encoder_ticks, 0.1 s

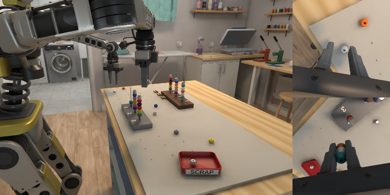R joints 103 37 -100 103 -81 86 -88, 432 -135 1017, 0 0 -100, 45 89 0, 17. L joints 82 76 -99 104 -96 74 -98, 390 391 889, 0 0 -100, 80 -60 0, 30. Torso joints 439. Base. Camera 228 -818 1213, 28 90 -33, 96 -29 0
3215,2473,914,3225,1130,3026,1046,17,2986,2916,918,3231,958,2895,933,30,439,0,0,2048

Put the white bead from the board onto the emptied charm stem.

3214,2473,914,3225,1129,3026,1046,0,3006,2900,890,3262,951,2889,1169,30,439,0,0,2048
